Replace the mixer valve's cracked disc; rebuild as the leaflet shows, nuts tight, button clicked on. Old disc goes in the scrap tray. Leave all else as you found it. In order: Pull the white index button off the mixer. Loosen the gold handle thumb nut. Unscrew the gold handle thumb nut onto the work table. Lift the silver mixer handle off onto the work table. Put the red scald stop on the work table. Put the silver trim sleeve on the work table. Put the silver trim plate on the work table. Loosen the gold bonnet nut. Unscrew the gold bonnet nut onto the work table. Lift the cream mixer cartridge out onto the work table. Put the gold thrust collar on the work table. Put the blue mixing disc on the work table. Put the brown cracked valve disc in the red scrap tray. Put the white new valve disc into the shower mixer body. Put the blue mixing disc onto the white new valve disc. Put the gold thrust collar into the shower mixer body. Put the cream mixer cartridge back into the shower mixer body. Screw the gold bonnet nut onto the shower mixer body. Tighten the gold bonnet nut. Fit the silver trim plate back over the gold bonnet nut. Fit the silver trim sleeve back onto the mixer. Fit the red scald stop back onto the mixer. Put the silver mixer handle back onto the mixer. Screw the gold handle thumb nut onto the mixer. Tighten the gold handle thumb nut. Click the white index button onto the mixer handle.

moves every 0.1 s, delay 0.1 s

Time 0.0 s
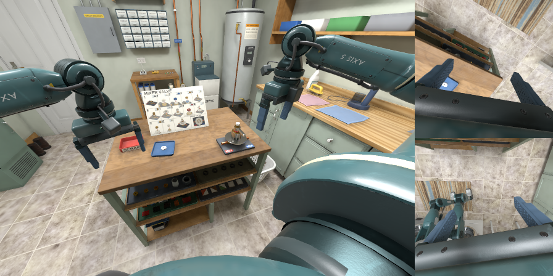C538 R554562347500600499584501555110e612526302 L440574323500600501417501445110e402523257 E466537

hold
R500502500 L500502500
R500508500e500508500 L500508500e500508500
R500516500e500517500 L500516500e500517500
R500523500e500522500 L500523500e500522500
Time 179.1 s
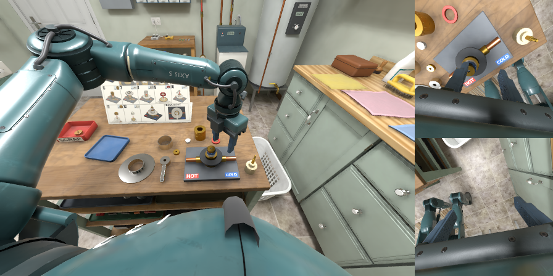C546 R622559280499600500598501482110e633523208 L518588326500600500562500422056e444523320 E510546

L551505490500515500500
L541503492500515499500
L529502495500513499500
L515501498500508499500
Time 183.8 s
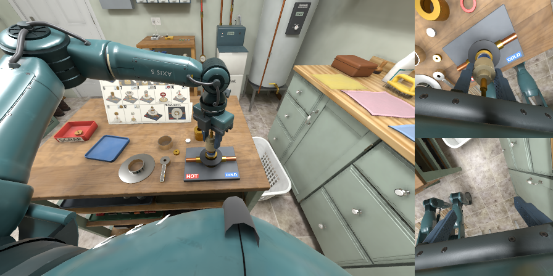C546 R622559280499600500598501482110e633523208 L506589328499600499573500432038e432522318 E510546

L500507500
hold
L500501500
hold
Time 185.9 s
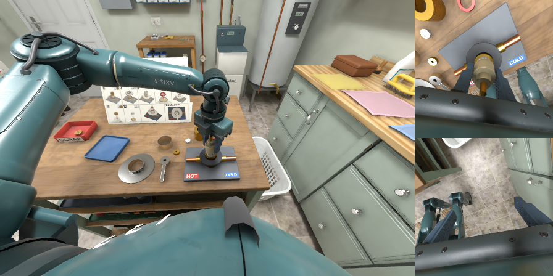C546 R622559280499600500598501482110e633523208 L506594328499600499573500432038e433525319 E510546

L500503500
L499506500
L499506500
hold
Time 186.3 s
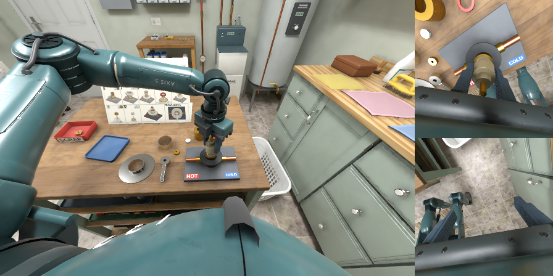C546 R622559280499600500598501482110e633523208 L506594328499600500573500432038e433525319 E510546

hold
L500505500
L500504500
L499503500
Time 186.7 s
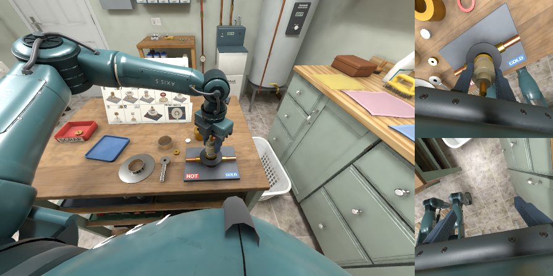C546 R622559280499600500598501482110e633523208 L506594328499600499573500432038e433525319 E510546

hold
hold
L498503499
L498503498
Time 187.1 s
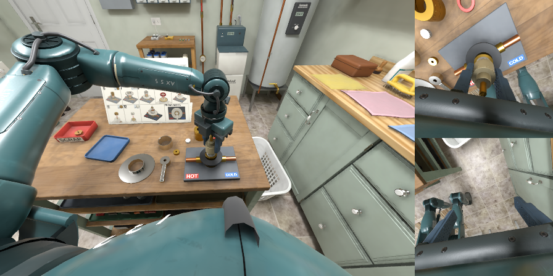C546 R622559280499600500598501482110e633523208 L506594328499600499573500432038e433525319 E510546

L499504498
L500504498
L501503498
L502504499
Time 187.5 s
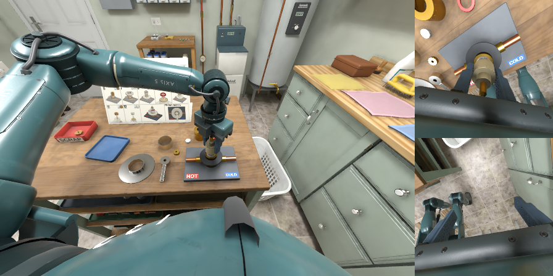C546 R622559280499600500598501482110e633523208 L506594328499600500573500432038e433525319 E510546

L502504500
L502504501
L501504502
L500504502
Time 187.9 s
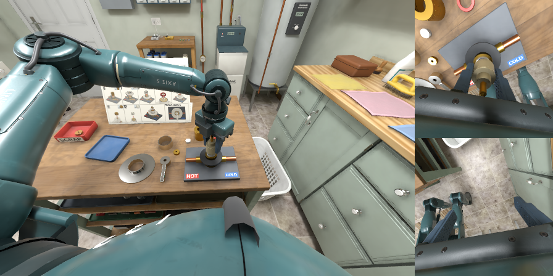C546 R622559280499600500598501482110e633523208 L507594328499600499574500432038e434525319 E510546

L499504502
L499504502
L498504502
L497503501
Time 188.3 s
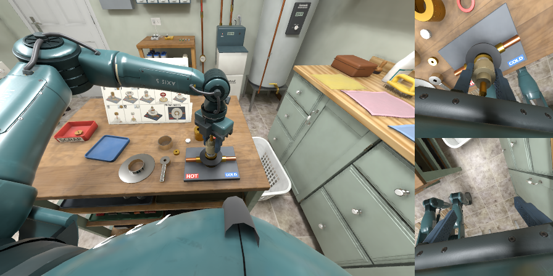C546 R622559280499600500598501482110e633523208 L506594328499600499573500432038e434526319 E510546

L497503499
L499500498
L499500498
L500500499
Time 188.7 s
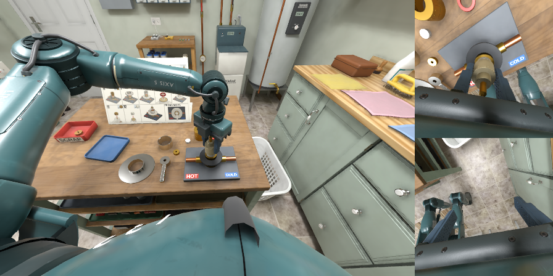C546 R622559280499600500598501482110e633523208 L506595328500600499573500432038e433526319 E510546

L501500499
hold
L501500500
hold
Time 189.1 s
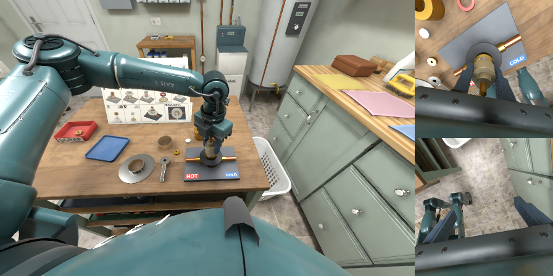C546 R622559280499600500598501482110e633523208 L506595328499600499573500432038e433526319 E510546

hold
L500502500
L500505500
L500507500
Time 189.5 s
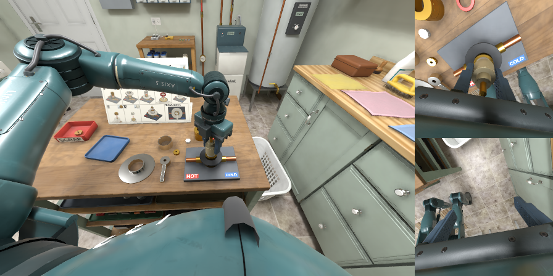C546 R622559280499600500598501482110e633523208 L506596328499600499573500432038e433526319 E510546

L500507500
hold
hold
hold
L500495500
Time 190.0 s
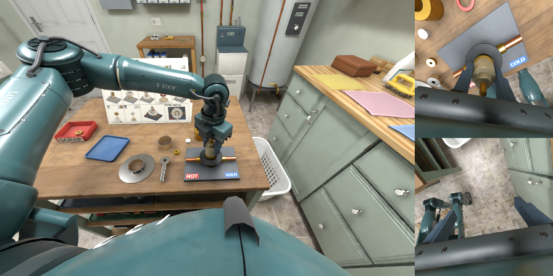C546 R622559280499600500598501482110e633523208 L506597328499600500573500432038e434527320 E510546

L500484500
L500476500
L500476500
L500486500
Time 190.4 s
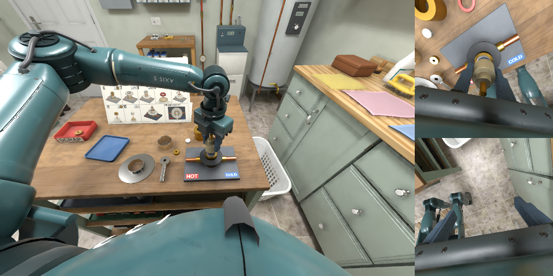C546 R622559280499600500598501482110e633523208 L506591328499600499573500432038e433524319 E510546

L500496500
hold
hold
L501505500e503498500
L501511500499500501500
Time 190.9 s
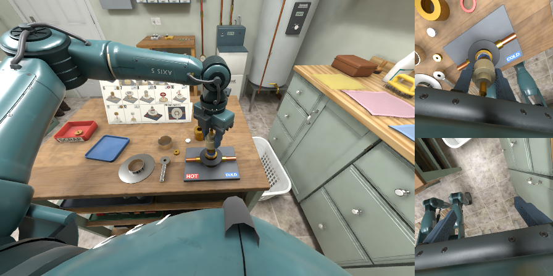C546 R622559280499600500598501482110e633523208 L506587328499600499573500432038e433523318 E510546

L501512501
L500510501
L500507500
hold
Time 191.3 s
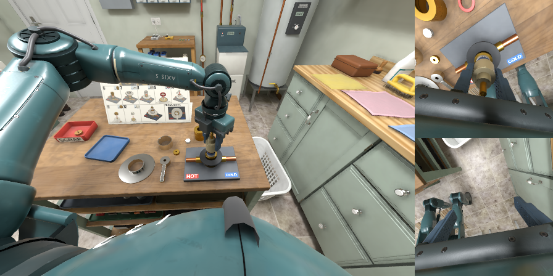C546 R622559280499600500598501482110e633523208 L506591328498600498573500432038e434524319 E510546

hold
L500500500
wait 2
L499503501
L499507501
L499511501
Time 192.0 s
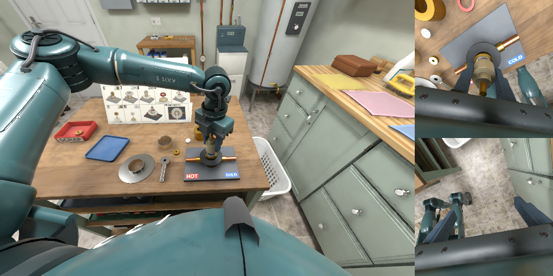C546 R622559280499600500598501482110e633523208 L506593328498600498573500432038e434525319 E510546

L500513501
L500511500
L500507500
L500504500
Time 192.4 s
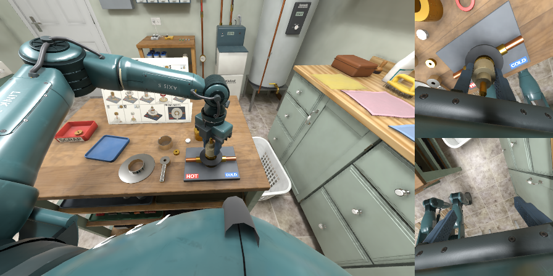C546 R622559280499600500598501482110e633523208 L506598328498600498573500432038e434527319 E510546

hold
hold
L500502500
L500503500
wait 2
L500501500
L500500500500500500518
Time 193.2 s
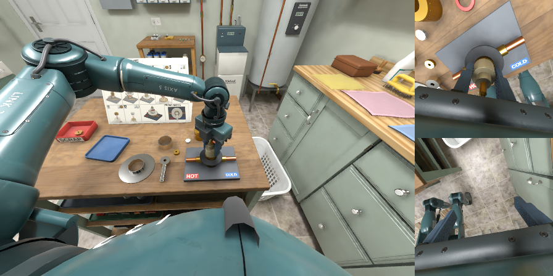C546 R622559280499600500598501482110e633523208 L506599329498600498573500432038e434527320 E510546

hold
hold
hold
hold
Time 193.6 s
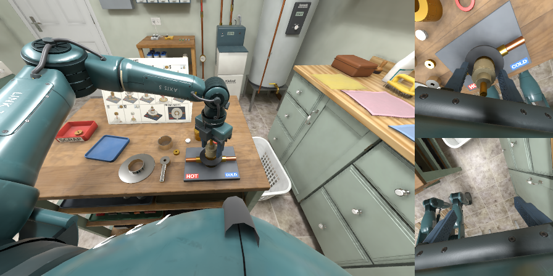C546 R622559280499600500598501482110e633523208 L506599328498600498573500432056e434527320 E510546

hold
L500490500
L500479500
L500473500
L500472501500499500512
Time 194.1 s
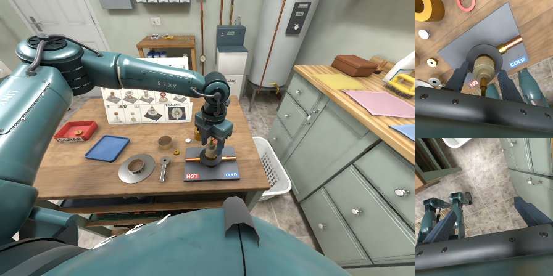C546 R622559280499600500598501482110e633523208 L506595328498600498573500432056e434525319 E510546

L498464506500495500500
L496460514500491500500
L491475528500489500500
L487497541500488500500
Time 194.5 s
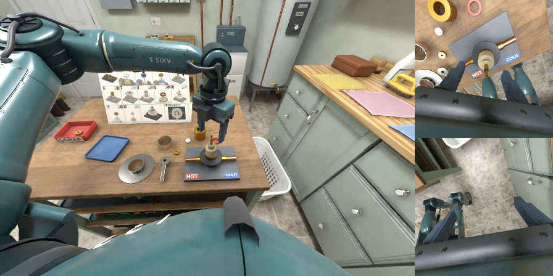C546 R622559280499600500598501482110e633523208 L505580331499600499578500438068e432519317 E510546

L485517546500488500500
L485529544501488500500
L486535540502488500500
L488537538502488500500e507518505
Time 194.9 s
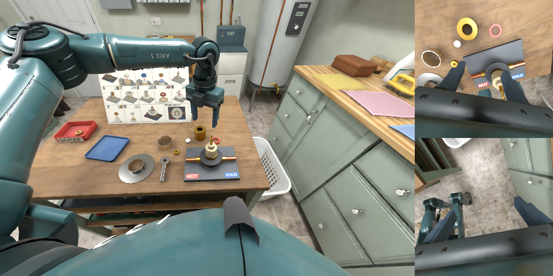C546 R622559280499600500598501482110e633523208 L499584350499600498588500453068e432523318 E510546

L490535533501489500500e508517504
L492529526501489500500
L495518514
L499506504501498500500
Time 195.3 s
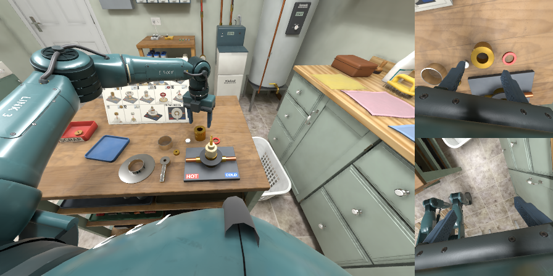C546 R622559280499600500598501482110e633523208 L494598364499600499595500469068e435531320 E510546

hold
L500500500
L500502501
L500510501
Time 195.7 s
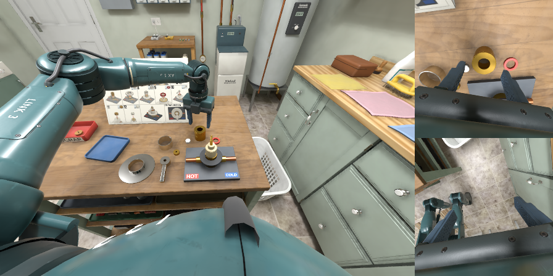C546 R622559280499600500598501482110e633523208 L494600365499600500596500471068e435532320 E510546

L501518500
L500522500501500499500
L500521501
L500515501
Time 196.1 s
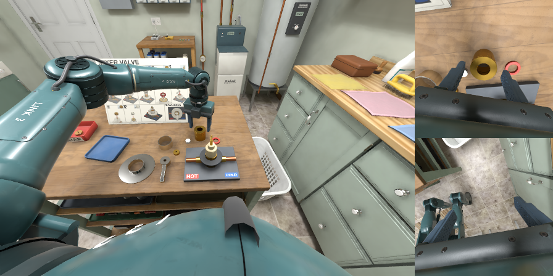C546 R622559280499600500598501482110e633523208 L494606365500600500596500470068e436535321 E510546

L501508500
hold
hold
hold
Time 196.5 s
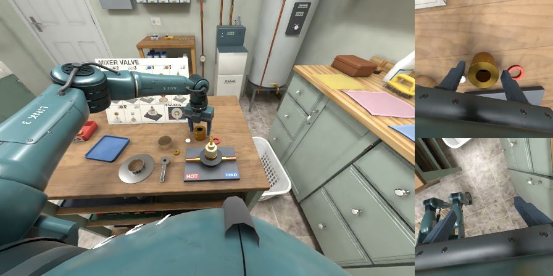C546 R622559280499600500598501482110e633523208 L494611365500600501596500470068e436538321 E510546

L500500501500500500460
L500500501500500500460
L500500500500500500460
L500500499500500500460
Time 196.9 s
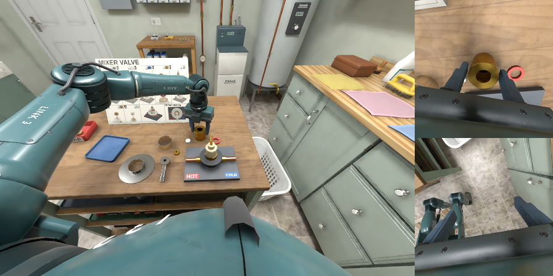C546 R622559280499600500598501482110e633523208 L494611366500600501596500471053e436538321 E510546

L500500500500500500490
L500500500500500500490
L500500500500500500490
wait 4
L500496500
L500490499
L502476495
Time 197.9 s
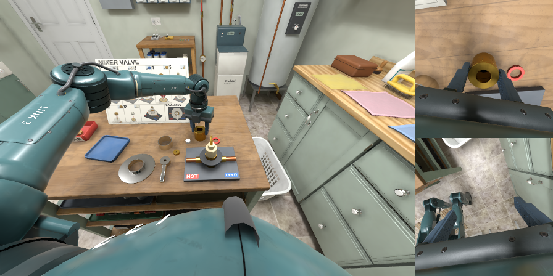C546 R622559280499600500598501482110e633523208 L494611365500600501596500470051e436538321 E510546

L503465490
L505457483
L507456477
L509458473
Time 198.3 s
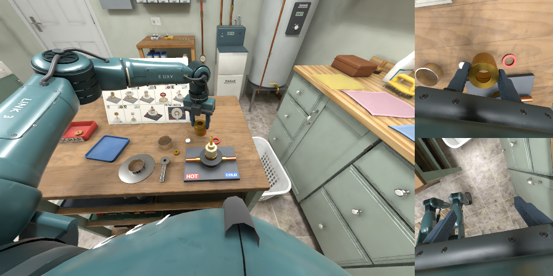C546 R622559280499600500598501482110e633523208 L496597361500600501596500470051e433530320 E510546

L509460471
L510461469e498475493
L510463467
L511465465
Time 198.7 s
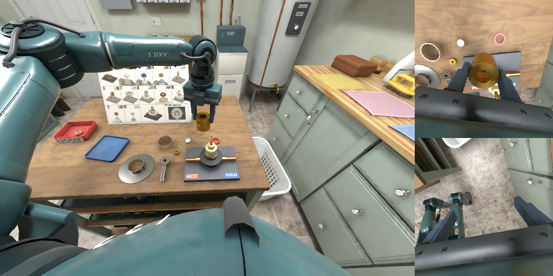C546 R622559280499600500598501482110e633523208 L500579348501600501596500470051e431520317 E510546

L512469464
L511484464
L510500468
L506518481
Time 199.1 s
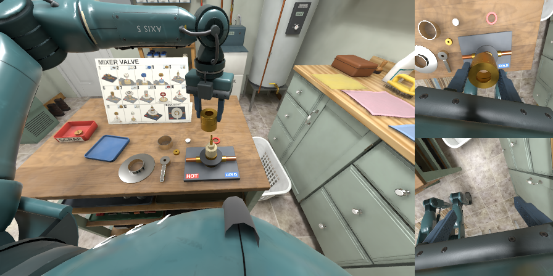C546 R622559280499600500598501482110e633523208 L504568333500600501596500471051e431512315 E510546

L503530493
L500532499
L500526500
L500514500
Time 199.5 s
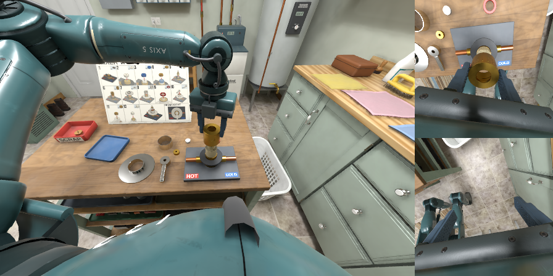C546 R622559280499600500598501482110e633523208 L506578328500600500596500470051e432516316 E510546

hold
hold
hold
L501502501500499501500
L501506501
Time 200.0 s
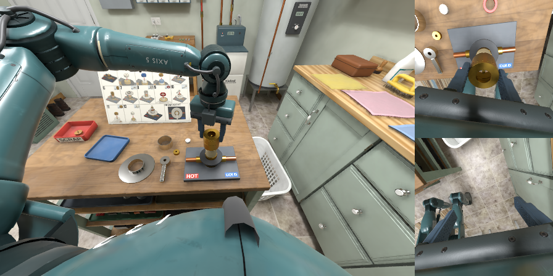C546 R622559280499600500598501482110e633523208 L506582328501600501596500470051e432518317 E510546

L501509500
L500510500
L499516500
L499520500e501506502
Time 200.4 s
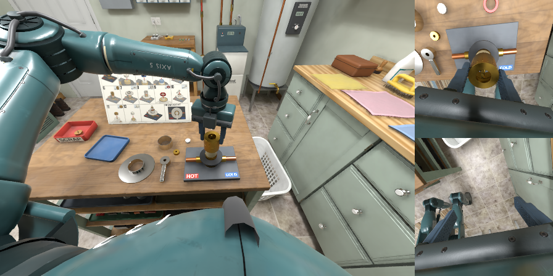C546 R622559280499600500598501482110e633523208 L506586328500600501596500471051e433519317 E510546

L500514500
hold
hold
L500499500
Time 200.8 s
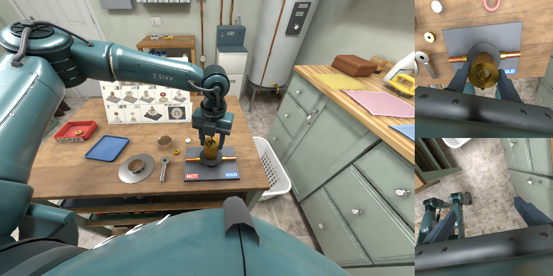C546 R622559280499600500598501482110e633523208 L506592328500600501596500471051e433522318 E510546

L500500500
L500503500499500499500
L499506500
L499508500
L500508499
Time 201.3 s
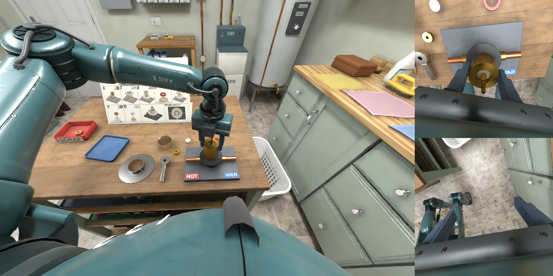C546 R622559280499600500598501482110e633523208 L506594328501600500596499471051e433523318 E510546

hold
L500501500
hold
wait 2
L500501500500504500500
